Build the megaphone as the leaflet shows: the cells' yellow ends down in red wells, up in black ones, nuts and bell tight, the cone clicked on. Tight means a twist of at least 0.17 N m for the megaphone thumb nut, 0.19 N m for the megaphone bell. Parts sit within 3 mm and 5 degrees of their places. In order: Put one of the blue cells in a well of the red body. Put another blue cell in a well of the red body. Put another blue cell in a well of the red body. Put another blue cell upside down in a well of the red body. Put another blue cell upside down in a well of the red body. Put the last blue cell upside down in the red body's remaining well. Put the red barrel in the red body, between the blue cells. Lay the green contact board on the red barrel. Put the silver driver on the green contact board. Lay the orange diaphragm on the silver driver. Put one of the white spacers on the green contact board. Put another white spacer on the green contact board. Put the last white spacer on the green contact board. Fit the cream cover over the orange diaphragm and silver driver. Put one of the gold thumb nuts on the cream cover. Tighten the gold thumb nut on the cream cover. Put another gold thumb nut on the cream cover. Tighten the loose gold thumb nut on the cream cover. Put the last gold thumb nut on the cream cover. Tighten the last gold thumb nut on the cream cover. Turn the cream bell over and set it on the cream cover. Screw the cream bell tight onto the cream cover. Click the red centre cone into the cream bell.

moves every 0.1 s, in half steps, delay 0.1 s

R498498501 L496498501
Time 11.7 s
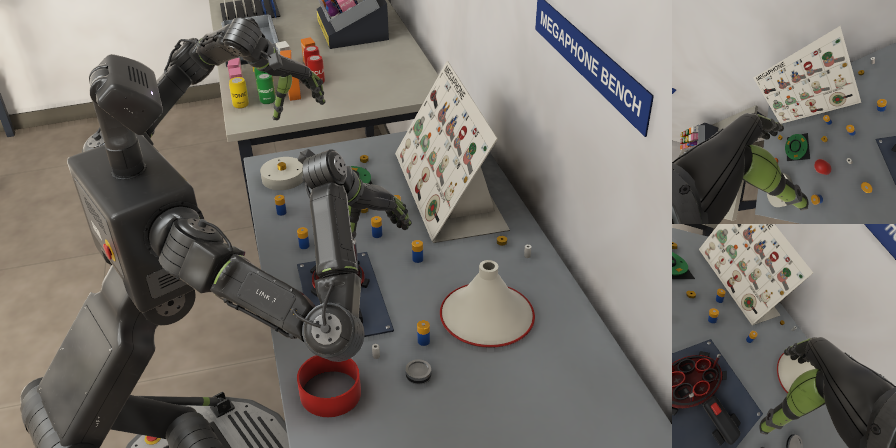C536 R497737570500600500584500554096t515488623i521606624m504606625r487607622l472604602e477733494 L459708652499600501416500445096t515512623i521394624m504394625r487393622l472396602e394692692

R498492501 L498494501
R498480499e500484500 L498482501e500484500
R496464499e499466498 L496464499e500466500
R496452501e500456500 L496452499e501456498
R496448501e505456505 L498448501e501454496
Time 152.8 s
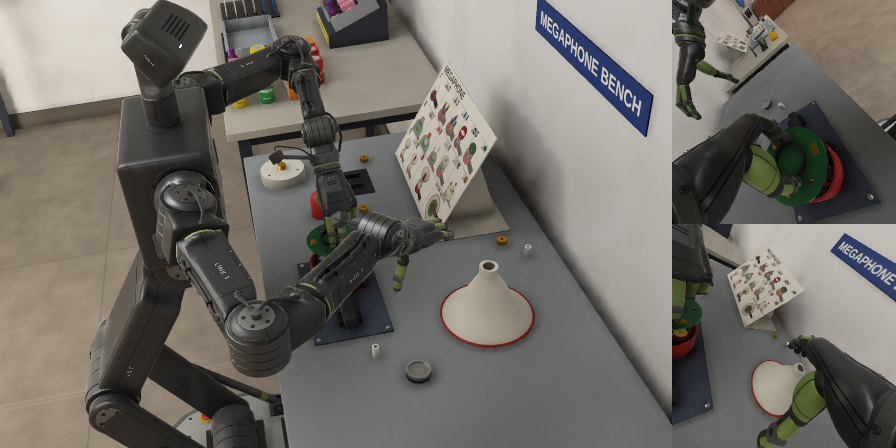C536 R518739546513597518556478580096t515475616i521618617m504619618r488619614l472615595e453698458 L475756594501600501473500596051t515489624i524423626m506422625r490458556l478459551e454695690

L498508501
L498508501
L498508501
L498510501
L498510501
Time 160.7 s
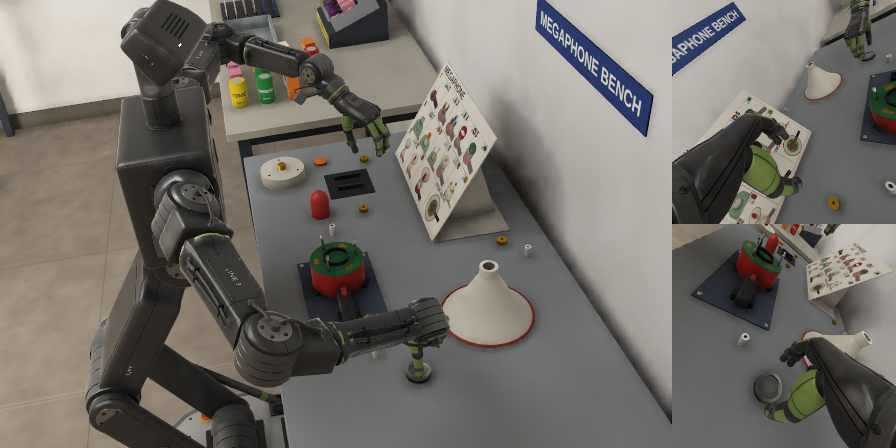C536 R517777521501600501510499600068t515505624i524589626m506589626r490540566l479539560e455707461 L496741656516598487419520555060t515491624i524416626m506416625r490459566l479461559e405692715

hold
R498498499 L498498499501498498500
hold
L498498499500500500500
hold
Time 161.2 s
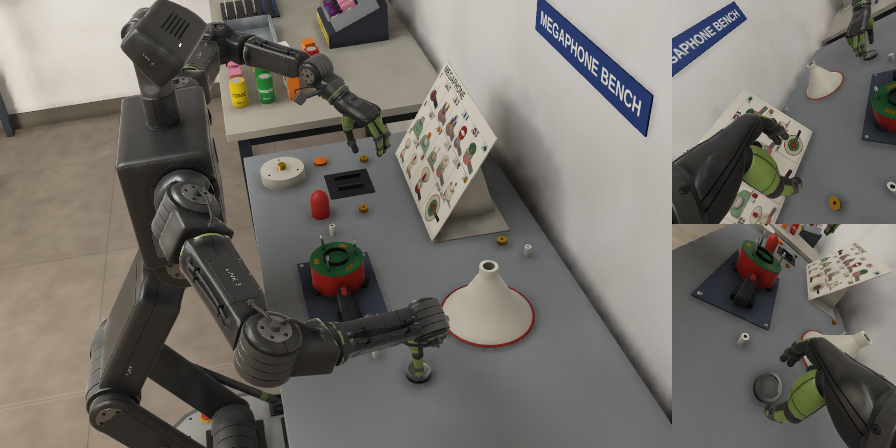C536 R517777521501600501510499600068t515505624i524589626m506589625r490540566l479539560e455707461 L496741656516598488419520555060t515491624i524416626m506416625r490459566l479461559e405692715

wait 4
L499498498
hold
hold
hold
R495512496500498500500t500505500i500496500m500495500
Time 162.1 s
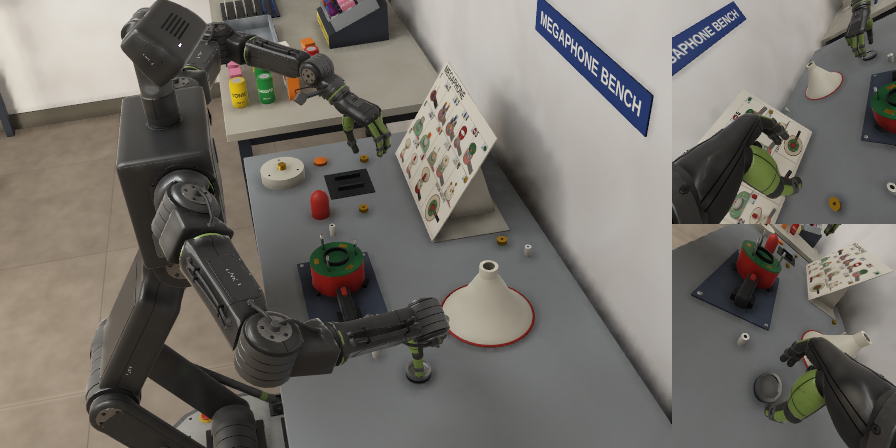C536 R517777521501600501510499599068t515505624i524589626m506589625r490540566l479539560e455707461 L497741655516598488419520555060t515491624i524416626m506416625r490459566l479461559e406692715

R491528494
R493534494t500505500m500495500
R497530497t500505500i500496500m500495500
R498518499498500499500i500496500m500495500
Rt500504500i500496500m500495500
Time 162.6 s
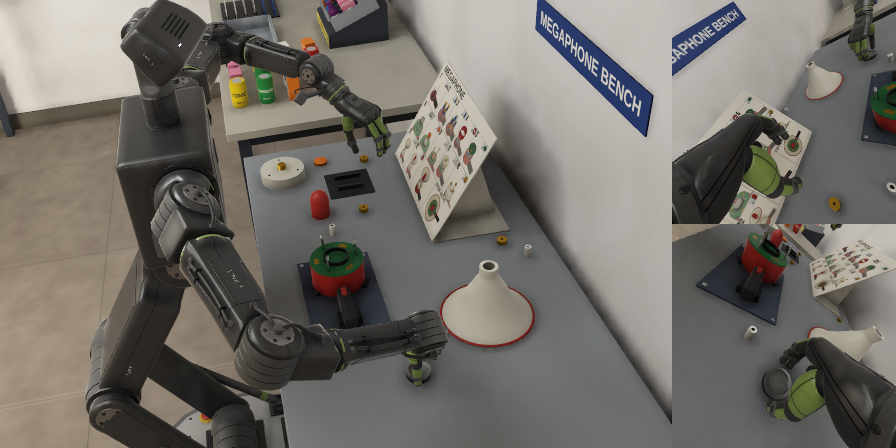C536 R516784519501600501509499600055t515512624i524583626m506581626r490540566l479539560e456709461 L497741655516598488419520555060t515491624i524416626m506416625r490459566l479461559e406692715

Rt500504500i500496500m500495500
R498496501t500504500i500495500m500495500
Rt500504500i500495500m500498500
Rt500499500i500494500m500500499
Rt499500500i500499500m500499500
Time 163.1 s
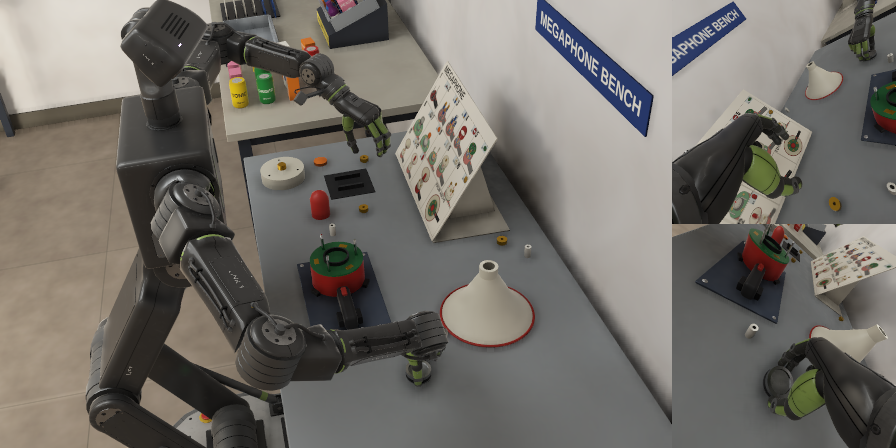C536 R516784520501600500509500600046t515516625i524577626m506577626r490540566l479539560e456709461 L497741655516598488419520555060t515491624i524416626m506416625r490459566l479461559e406692715

Rt500507499i500497499m500495499r500500499l500500499
Rt501515498i499494499m500492499r500500497l501500497
Rt502519497i499492499m500491498
Ri499492499r500500497l501501497
Rt501519496i499491498m500490497r500500497l501500497
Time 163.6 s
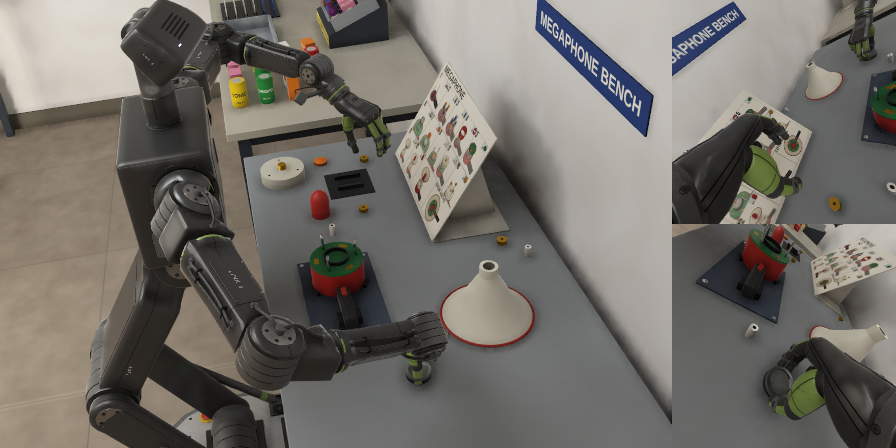C536 R516784520501600500509500600043t515517624i524575626m506575625r490540563l479539557e456709461 L497741655516598488419520555060t515491624i524416626m506416625r490459566l479461559e406692715

R498494499r500500497l500500498
R498474501r500500497l500500498
R497448503501498498500
R491426516501492498500t501518497r500501497l500501498
R478420534500482500500e505476497
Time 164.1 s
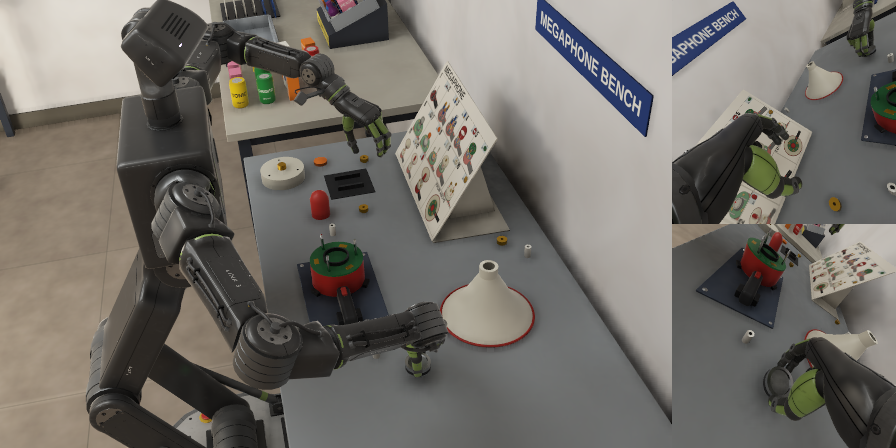C536 R515775521502600500507499600043t515517624i524575625m506575625r490540559l479540553e454706460 L497741655516598488419520555060t515491624i524416626m506416625r490459566l479461559e406692715

R464428563499466502500e524486511
R454444587499454502500r499501499l500501499e539498523 L498498501
R448454600500446500500
R444460601500446500500
R444462601500446500500r500501499l500501499
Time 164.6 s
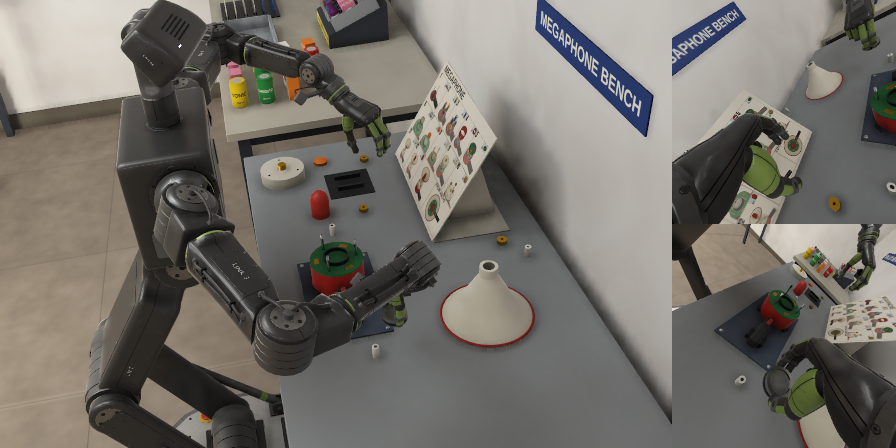C536 R503760544501600500465500594043t515517624i524575625m506575625r490541557l478541552e465706467 L497741656516598488419520555060t515491624i524416626m506416625r490459566l479461559e406692715

R444464601500444500500
R444464601500444500500e572508578
R445466601499446502500e573502590
R445468601499444502500e571500604
R443472603502444501500e564500615
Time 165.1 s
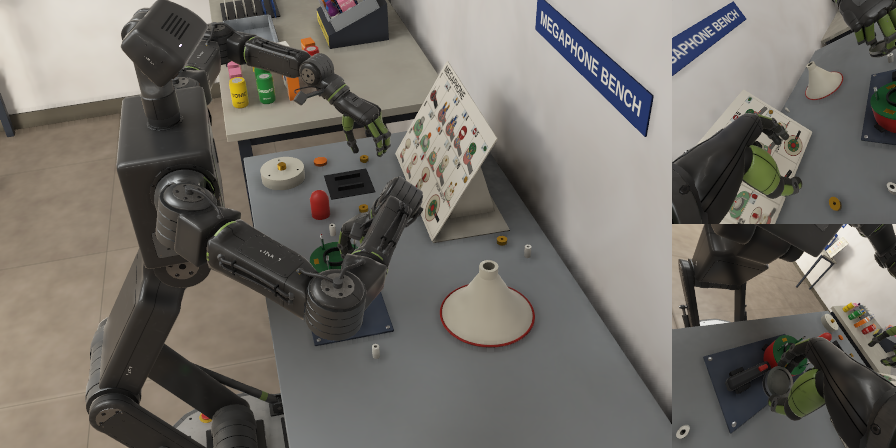C536 R488752572501600500422501563043t515517624i524575625m506575625r490542556l478542551e484707490 L497741656516598488419520555060t515491624i524416626m506416625r490459566l479461559e406692715

R441478602502444501500e555500625
R445488597500448500500e543502630
R460518572500462500500e523514599
R477548539502478501500e505528557
R489558511502490501500e496532524
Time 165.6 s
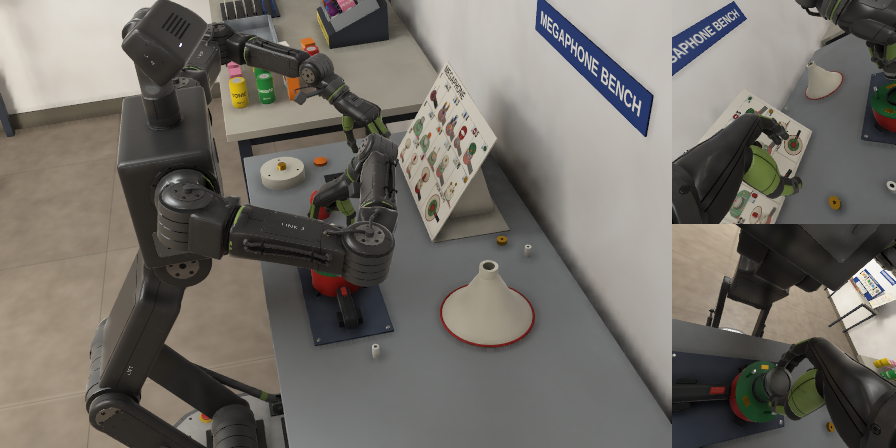C536 R476755594501600500404501527043t515517624i524575625m506575625r490542556l478542551e493710517 L496741656516598488419521555060t515491624i524416626m506416625r490459566l479461559e405692715

R496550499e494526507
R499528498
hold
hold
hold
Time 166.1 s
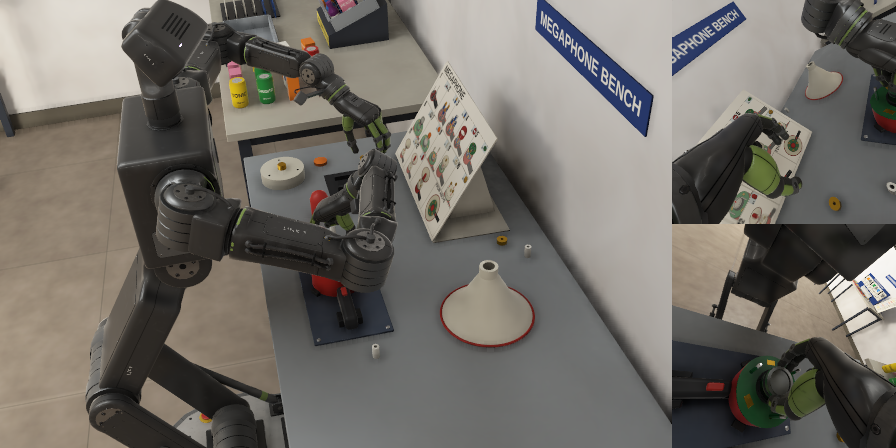C536 R476762594501600500403500526043t515517624i524575625m506575625r490542556l478542551e492714518 L497741656516598488419520555060t515491624i524416626m506416625r490459566l479461559e405692715

hold
hold
hold
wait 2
R499496496
hold
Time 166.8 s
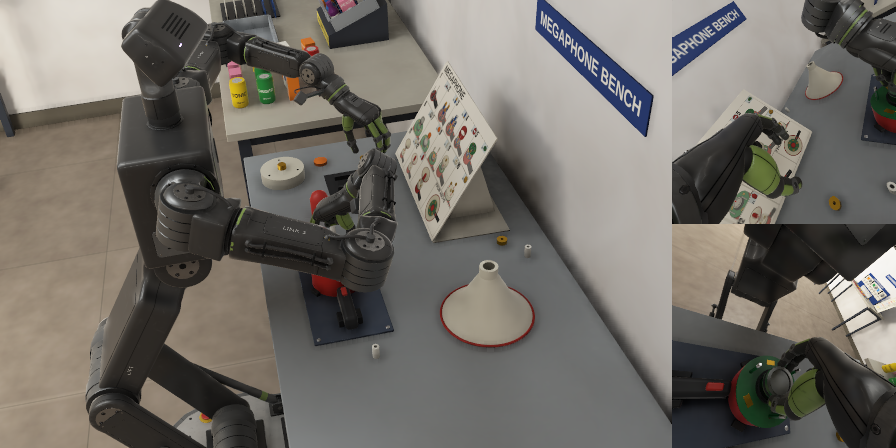C536 R476762594501600500404501526043t515517624i524575625m506575625r490542556l478542551e492714518 L497741656516598488419520555060t515491624i524416626m506416625r490459566l479461559e405692715

hold
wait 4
R498500499
R498504499
R498508499502500501500
R500508500501500502500
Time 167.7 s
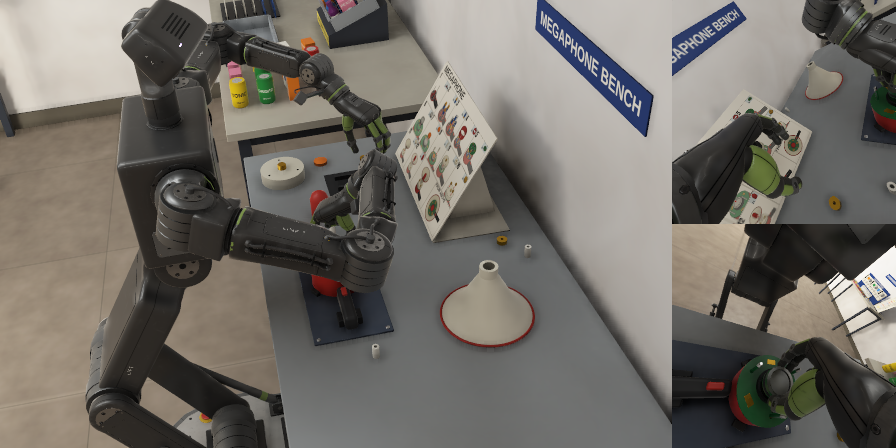C536 R476763594501600501403500526043t515517624i524575625m506575625r490542556l478542551e492714518 L497741656516598488419520555060t515491624i524416626m506416625r490459566l479461559e405692715

R501508498
R499508498
R497508497
R499508498
R499508498
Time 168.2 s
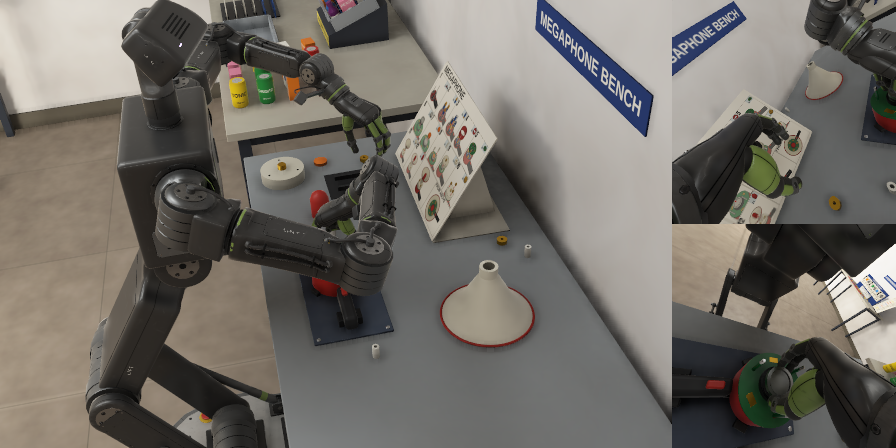C536 R476766594499600501404499526043t515517624i524575625m506575625r490542556l478542551e491716518 L497741656516598488419520555060t515491624i524416626m506416625r490459566l479461559e405692715

R498506499
R498504499
R499496498
hold
Rt502519497i499492499r500501500
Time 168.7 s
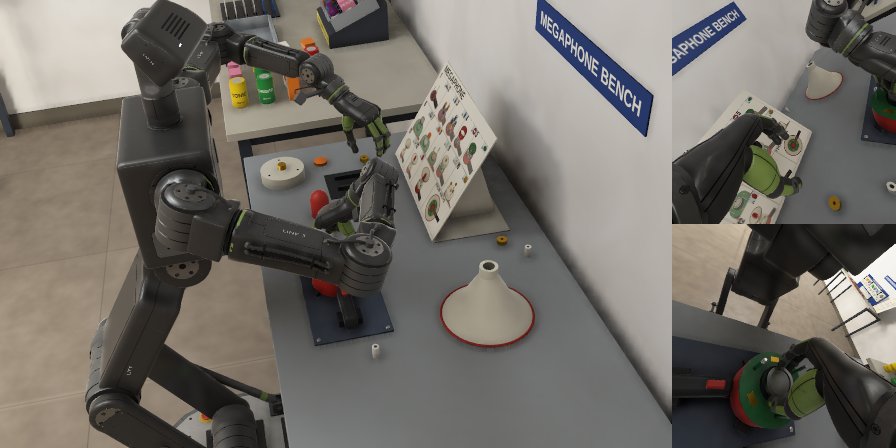C536 R476766594499600501403499526043t515517624i524574625m506575625r490542556l478542551e491717518 L497741656516598488419520555060t515491624i524416626m506416625r490459566l479461559e405692715

hold
hold
hold
R499498498t500510499i499495500m500495499
Rt500501500i500499500m500499500
Rt500498500i500502500m500502500
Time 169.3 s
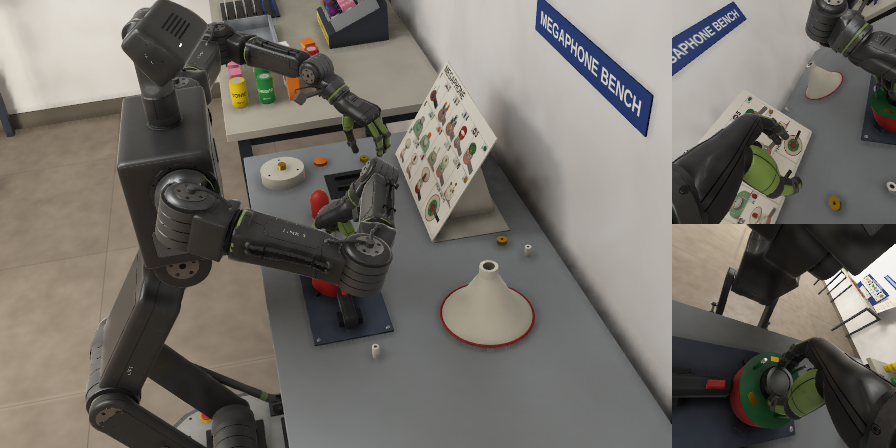C536 R476767594500600501404499526044t516516625i524575626m506575625r490543556l478542551e491717518 L497741656516598488419520555060t515491624i524416626m506416625r490459566l479461559e405692715

Rt500497500i500504500m500504500
Rt500497500i500504500m500504500
hold
Rt500499500r500500503l500500502
Rt499501500r500500504l501498505
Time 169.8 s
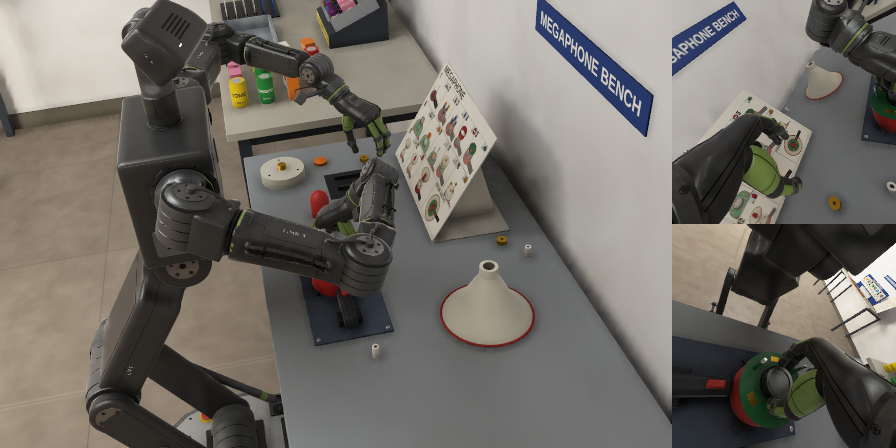C536 R476766594500600501404499526052t516512625i524579626m506579625r490543556l478542551e491717518 L497741656516598488419520555060t515491624i524416626m506416625r490459566l479461559e405692715

R499488498r500499504l501497505
R499466498r500496505l501498504
R499448498r500497504l500500503
R499442498r500498503l500500502
R499454498r500500502l500500502
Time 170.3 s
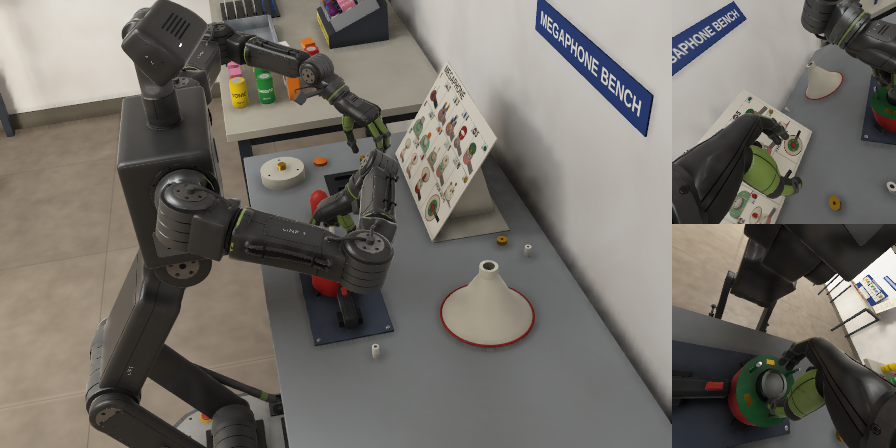C536 R476759594500600501404499526051t515513625i524580626m506579625r490539564l478540558e492713518 L497741656516598488419520555060t515491624i524416626m506416625r490459566l479461559e405692715

R497476497
Rr500501501
R499498498r500501501
hold
hold
R505494472502516501500 L486508521502502501500
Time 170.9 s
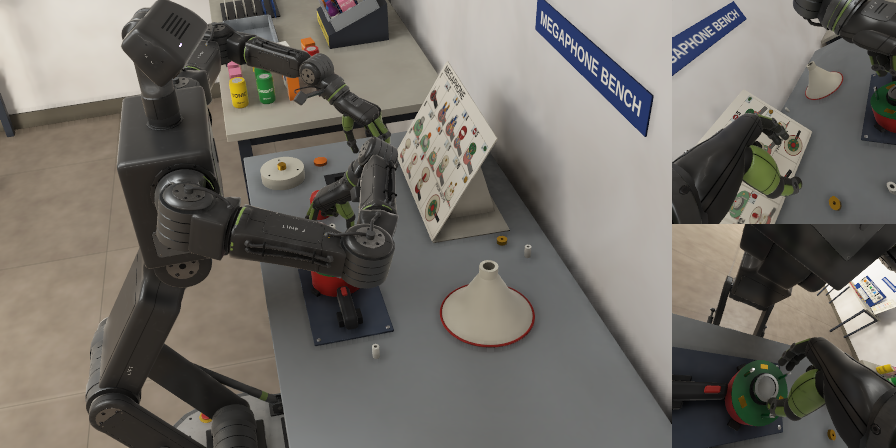C536 R476754594499600501404499526051t515513625i524580626m506579625r490540566l478539559e493711518 L497741656516598488419520555060t515491624i524416626m506416625r490459566l479461559e406692715

R513488444506532502500 L472520548503506503500t500495500i500502500m500503500r500500499
R521484415508548502500e465490377 L462528571505508505500t500499500i499500500m500501500r500501500
R527484400508558502500e447484359 L455534583507510506500t500494500i499503500m500503500r500500499
R529482394507562504500e430484363 L453538591507512506500t500501500i500501500m500500499r500500501
R528482396507562504500e415482371 L451540595507512506500t500501500
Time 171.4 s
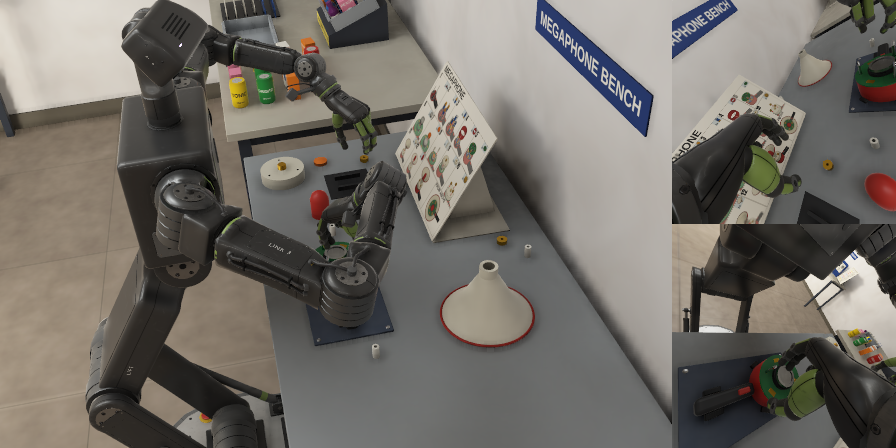C536 R483751572499600508425494566051t515513625i524580626m506579625r490540566l478539559e481709485 L486749675511599491423515562053t515487625i523418626m506418625r490460566l479461559e392693715

R530482396507562504500e402476380 L453542597507510506500t500502500m500499500
R529482394505562504500e394470394 L451544596506512508500
R529482394506564502500e388464409 L451544595506512508500
R529482394508564502500e386458425 L451542595507512506500
R529482394507562504500e388454440 L452544593507512506500
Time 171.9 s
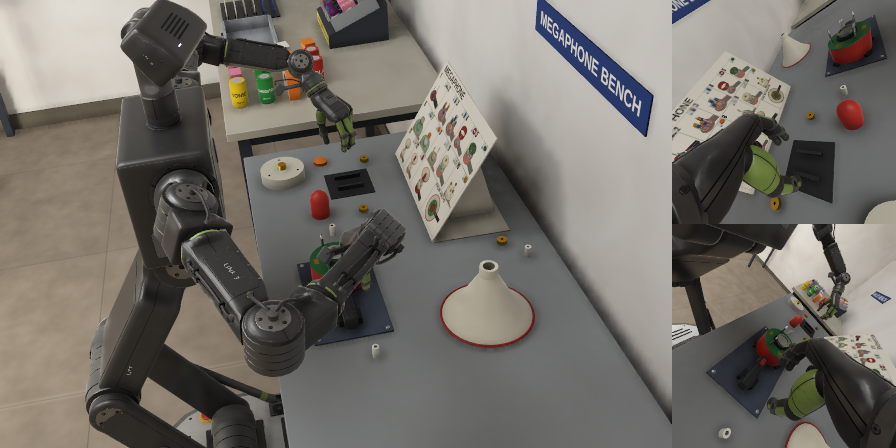C536 R491746544503599514475487596051t515513625i524580626m506579625r490540566l478539559e452700458 L473761702505600494429507570056t515489625i524418626m506417625r490460566l479461559e385693715

R529482394507562504500 L454548593507510506500
R531484394508562502500 L458554586507510506500
R530482396508562502500 L461558574507510506500
R528482398505562504500 L474556549505506504500
R526484405505558504500e429474493 L488548522
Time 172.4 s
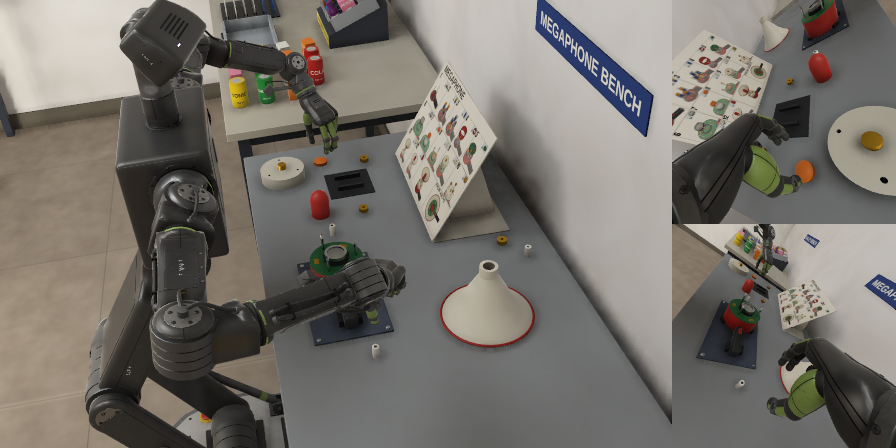C536 R500741516510598518533480592051t515513625i524580626m506579625r490540566l478539559e425687449 L463776722500600498435501576056t515489625i524418626m506417625r490460566l479461559e390695715

R522488421506546502500e445484497 L496528507
R515490444504532501500e466484501 L500506500502500501500
R508496471502518501500e485488502
R503498490500506500500e496500499
Re500500500
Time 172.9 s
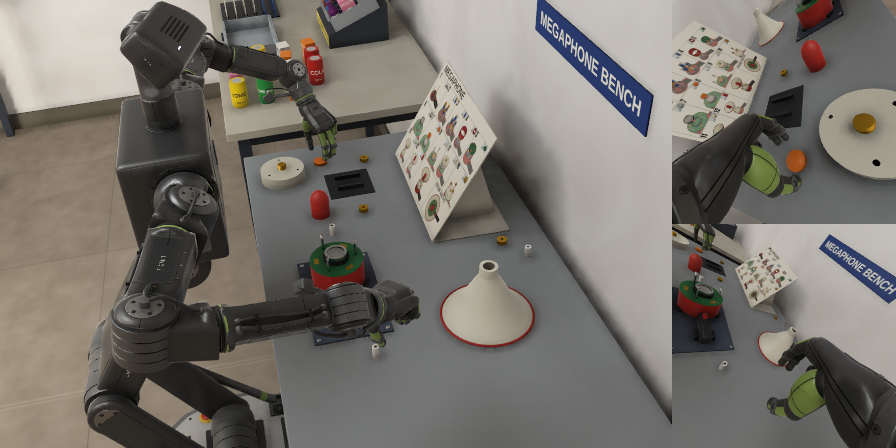C536 R503739503513597518556477580051t515513625i524580626m506579625r490540566l478539559e417684449 L462779723500600499435500576056t515489625i524418626m506417625r490460566l479461559e391696715

hold
R498502501
hold
hold
hold
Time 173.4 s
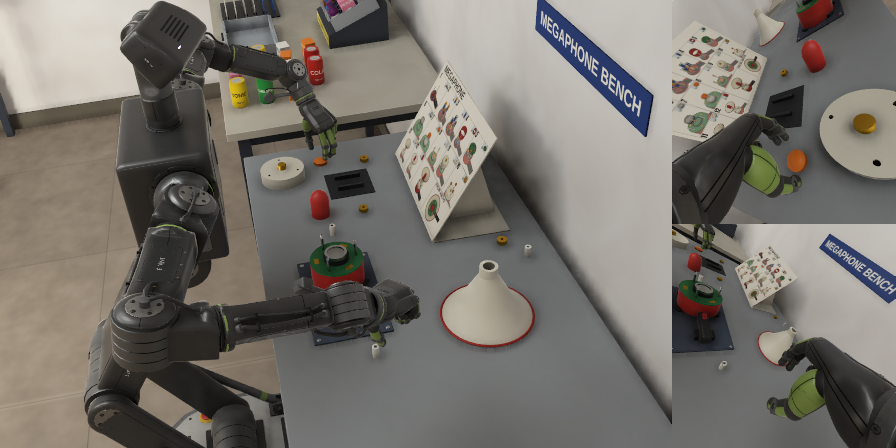C536 R504739503513597518556477580051t515513625i524580626m506579625r490540566l478539559e417684449 L462779723500600499435500576056t515489625i524418626m506417625r490460566l479461559e391697715

R500500500
R499500502 L502500499
R499500502
R500500500
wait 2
L501514498t500495500i500505500m500505500
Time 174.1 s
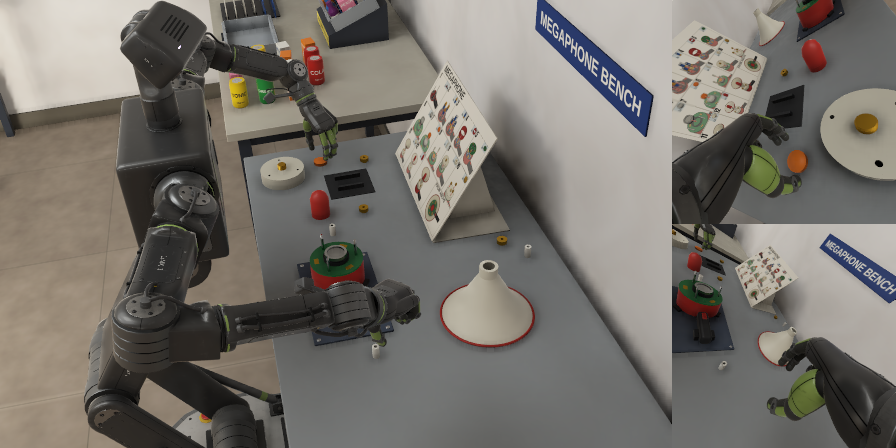C536 R504739504513597518556477580051t515513625i524580626m506579625r490540566l478539559e417684449 L463780723500600499435500576056t515489625i524418626m506417625r490460566l479461559e392697715

L501528496500502500500
L501534496t500495500i500505500m500505500e521506499
L501530498t500496500i500506500m500505500e519504499
Re500504500 L500518500t500496500i500506500m500505500e513502499
Lt500496500i500506500m500505500
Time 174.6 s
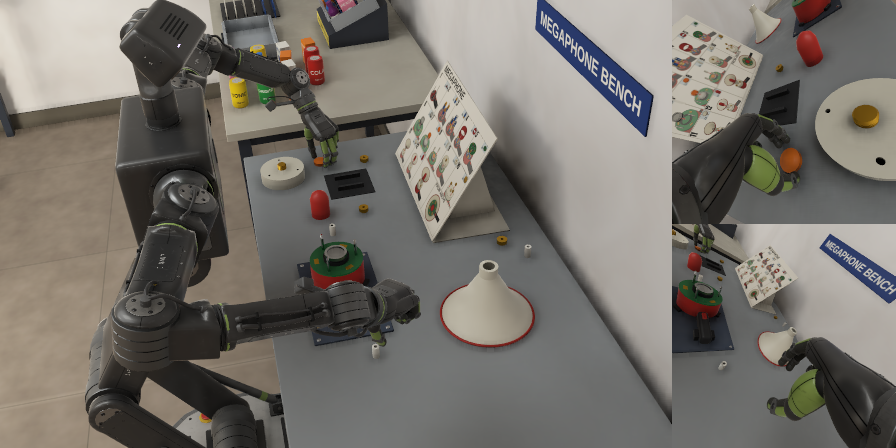C536 R504739504513597518556478580051t515513625i524580626m506579625r490540566l478539559e417684449 L463787723500600499436501577043t515483625i524426626m506425625r490460566l479461559e396698715

Li500506500m500505500
Lt500495500i500506500m500505500
Lt500495500i500507500m500505500
Lt500494500i500507500m500505500
L496504501t500497499i499503499m500501500
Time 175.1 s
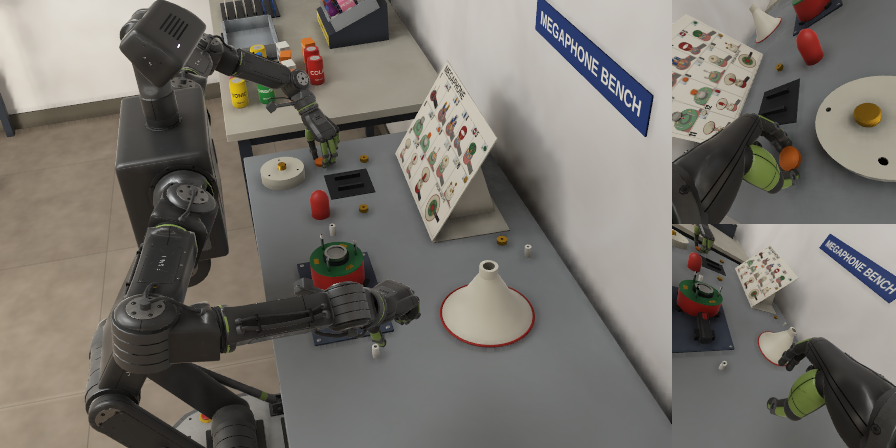C536 R504739503513597518556477580051t515513625i524580626m506579625r490540566l478539559e417684449 L463786723500600499436501577033t515480625i524432626m506432626r490460566l479461559e396698715

Lt500493498i499505498m500502499r500500499
Lt501488497i499506498m500504498r500500497l500500497
Lt501486497i499507498m500505498
Lt501487498r500500497l501500497
Lr500500497l501499498
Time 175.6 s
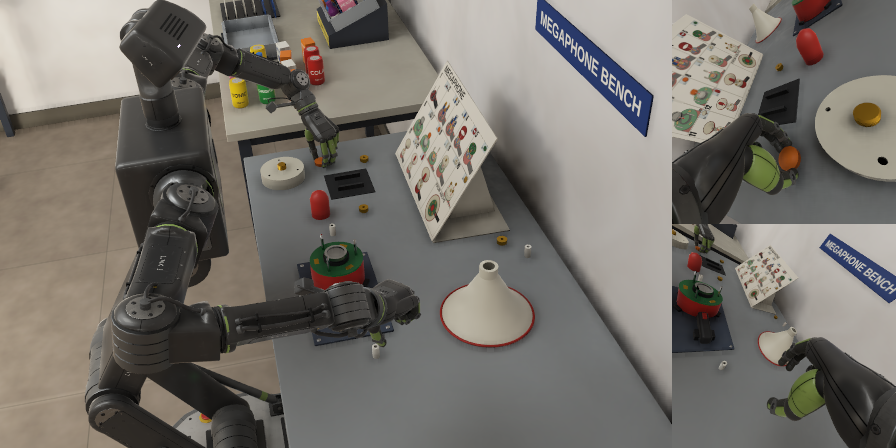C536 R504739503513597518556477580051t515513625i524580626m506579625r490540566l478539559e417684449 L463787723500600499436501577031t515479624i524432625m506432625r490460563l479461556e396698715

L498498501r500500497l501499498
L498474501
L499446496500502500500i499508499m500505498r500500497l500500498
L502428469500510500500
L503424436500522500500r500499497l500500498
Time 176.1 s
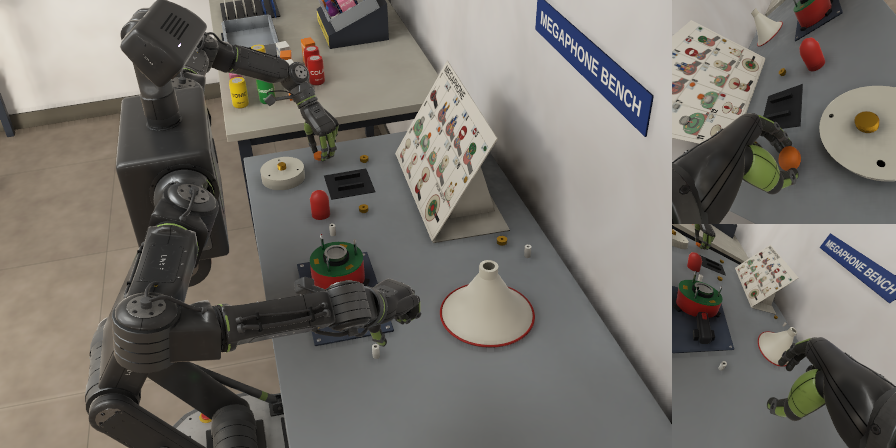C536 R504739504513597518556478580051t515513625i524580626m506579625r490540566l478539559e417684449 L463778720500600499438500579031t515479624i524432626m506432625r490460559l479460553e391696715

L507436405500536500500
L509452384500544500500
L511464375498548501500t502488498i499507498r500499499l500499499
L511468375498550501500
L511472375500550500500
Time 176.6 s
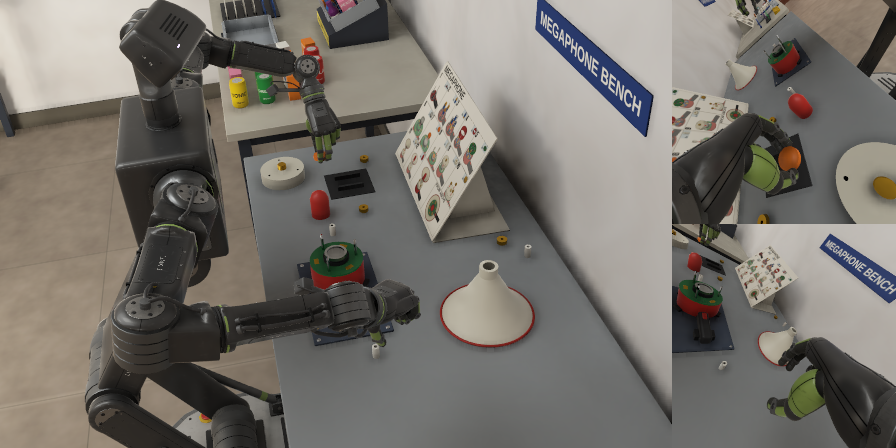C536 R504739504513597518556477580051t515513625i524580626m506579625r490540566l478539559e417684449 L466765690499600500475500597031t515479624i524432626m506433625r490458557l479459551e393695715

L510472372498550499500r499499499l500499499e562500500
L510472370498550499500e578498496
L510474372498548499500e588498491
L509476374498548501500e598498483
L509474374498550501500
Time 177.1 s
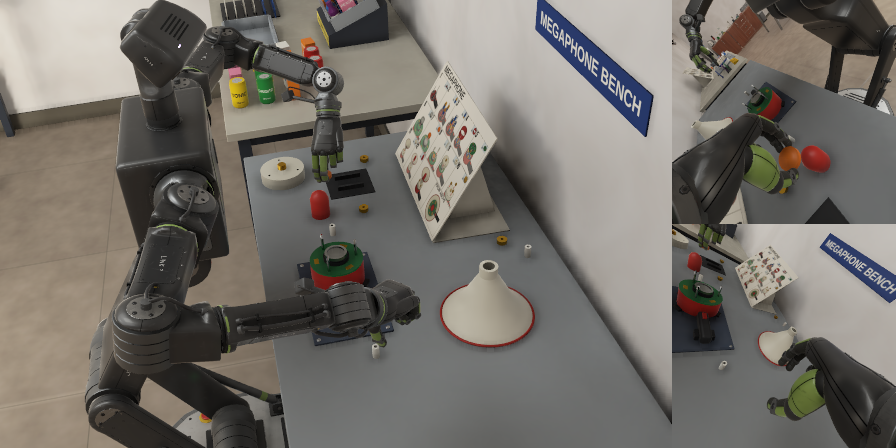C536 R504739504513597518556478580051t515513625i524580626m506579625r490540566l478539559e417684449 L469758656499600500521500598031t515479624i524432626m506433625r490458556l478458551e415694713

L510476372500550500500
L509478370500548500500
L508478372498548499500e623494430
L508478372498550499500e621492415
L509482374498550499500e615500397
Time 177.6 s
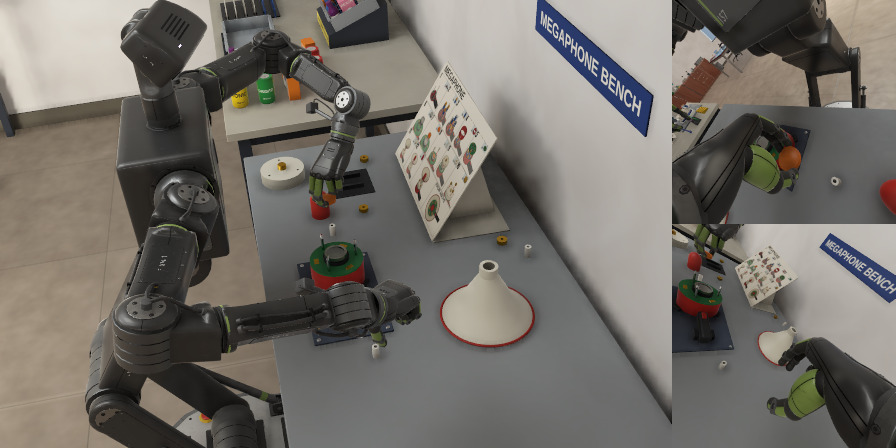C536 R504739503513597518556478580051t515513625i524580626m506579625r490540566l478539559e417684449 L472752621499600501563500577031t515479624i524432626m506433625r490458556l478458551e448694696

L507490374498548499500e607500382
L506510386498544499500
L504530408498536499500
L502544449498522499500
L497548487
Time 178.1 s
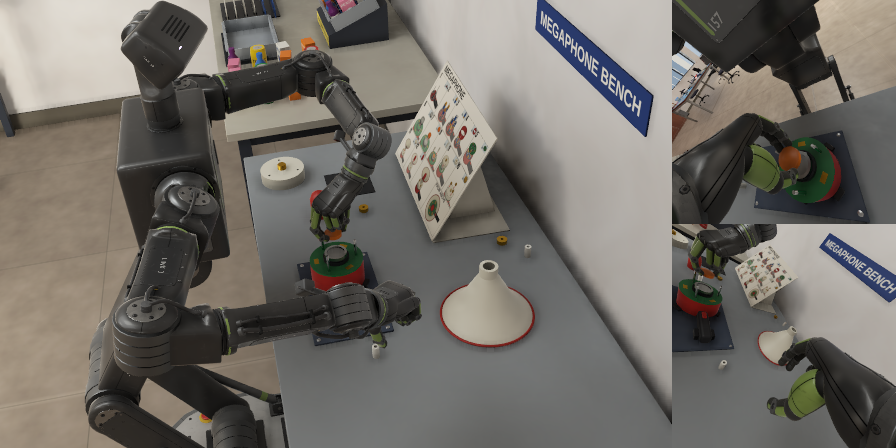C536 R504740503513597518556477580051t515513625i524580626m506579625r490540566l478539559e417684449 L475757594498600501587501550031t515479624i524432626m506433625r490458556l478458551e468698669

L497532503
hold
hold
hold
hold
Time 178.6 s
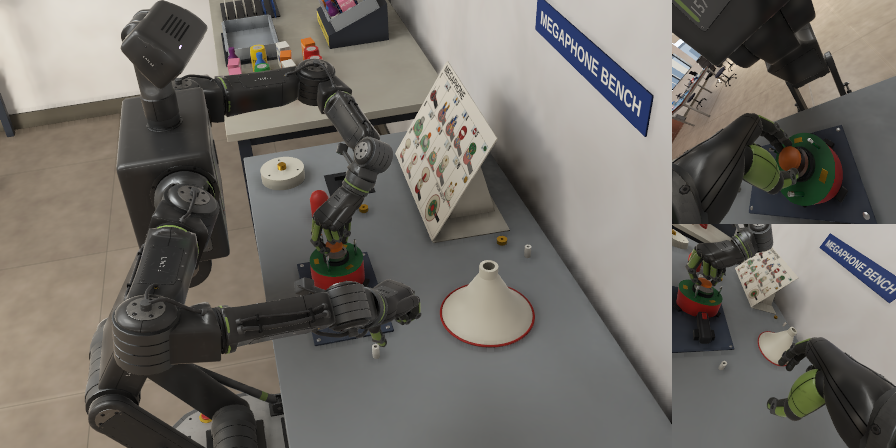C536 R504739503513597518556477580051t515513625i524580626m506579625r490540566l478539559e417684449 L474761594499600500587501550031t515479624i524432626m506433625r490458556l478458551e468701669

hold
hold
hold
hold
L497498503
hold
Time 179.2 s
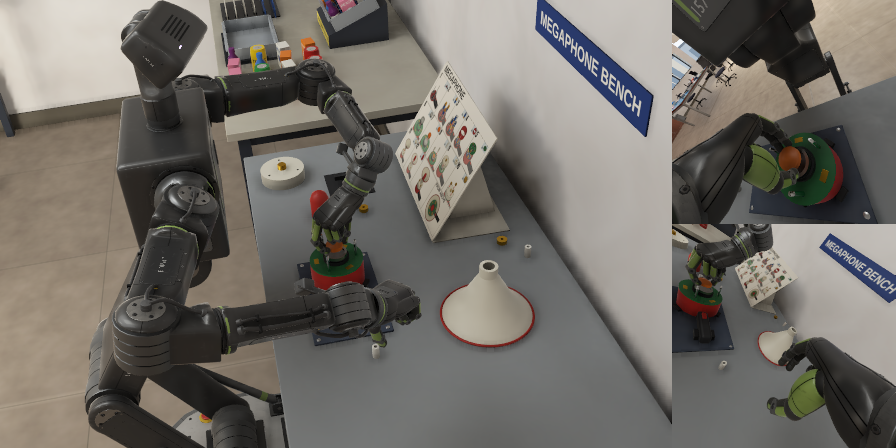C536 R504739503513597518556477580051t515513625i524580626m506579625r490540566l478539559e417684449 L474761594499600500587501550031t515479624i524432626m506433625r490458556l478458551e468701669

L497498503
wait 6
L498500501
L499504502
L499506502502500499500
L499508502e505494491
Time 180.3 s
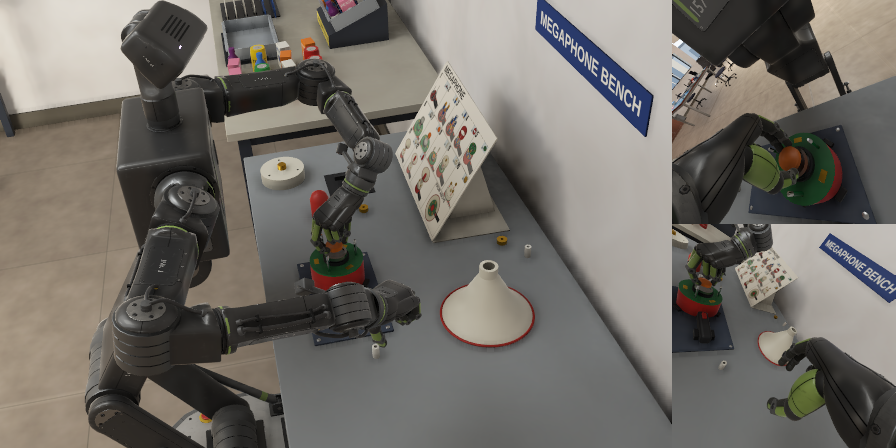C536 R504739503513597518556477580051t515513625i524580626m506579625r490540566l478539559e417684449 L475762594499600500587501550031t515479624i524432626m506433625r490458556l478458551e468701669

L500508500
L499506502
L498508501
L499508502
L498508501
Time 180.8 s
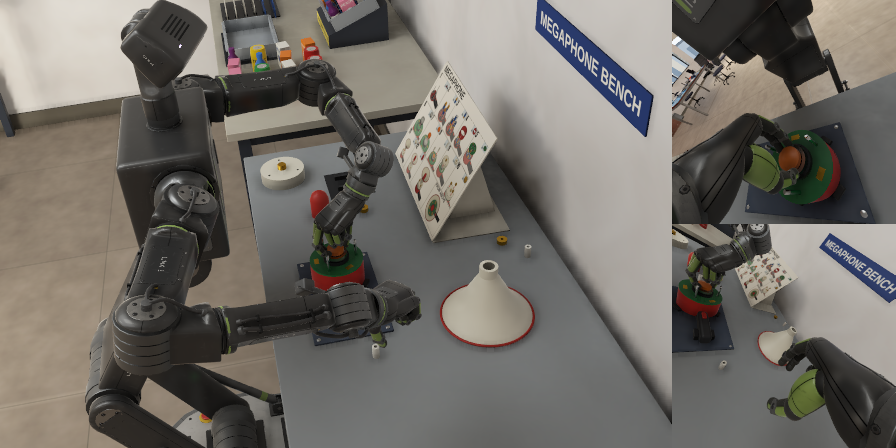C536 R504739503513597518556477580051t515513625i524580626m506579625r490540566l478539559e417684449 L475765594499600501587500550031t515479624i524432626m506433625r490458556l478458551e468701668

L498498501
hold
hold
hold
hold
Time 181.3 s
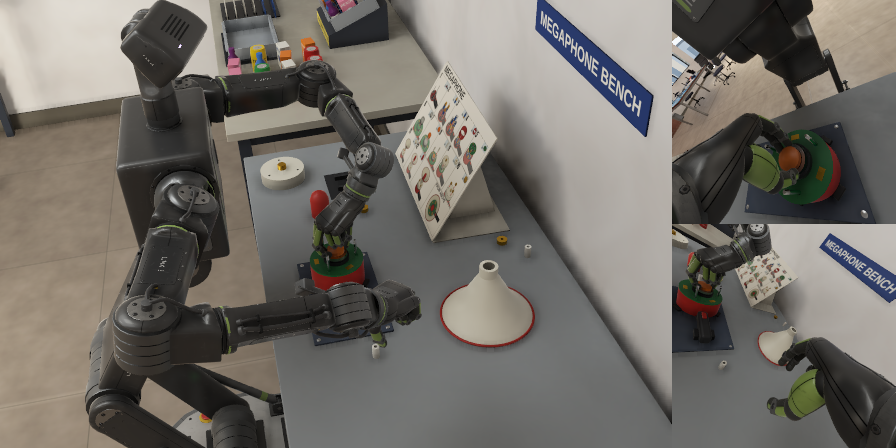C536 R504739503513597518556477580051t515513625i524580626m506579625r490540566l478539559e417684449 L475765594499600501587500550031t515479625i524432626m506433625r490458556l478458551e468701668

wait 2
L499498504502500501500
L499500504504500501500
hold
L498500501502500501500
hold
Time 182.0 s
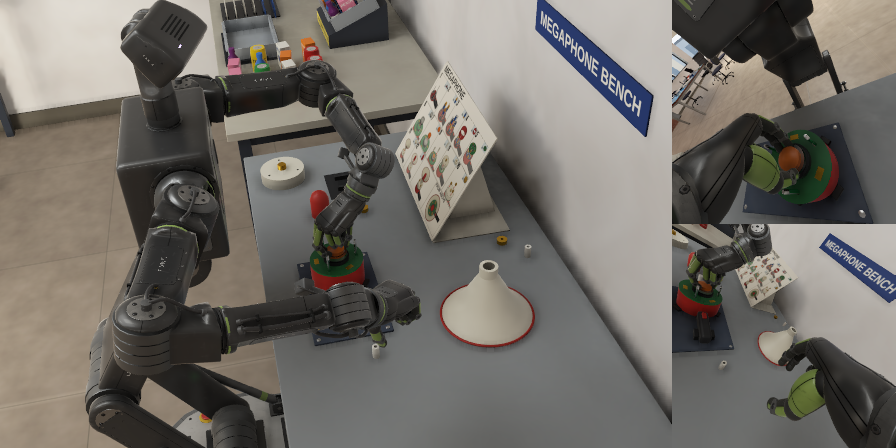C536 R504739503513597518556477580051t515513625i524580626m506579625r490540566l478539559e417684449 L475765594498600503587500550031t515479625i524432626m506433625r490458556l478458551e469701668

hold
hold
L498498501t501492499i499504499m500502500
Lt500499500i500501500m500501500
Lt500502500i500498500m500498500
Lt500504500i500496500m500496500
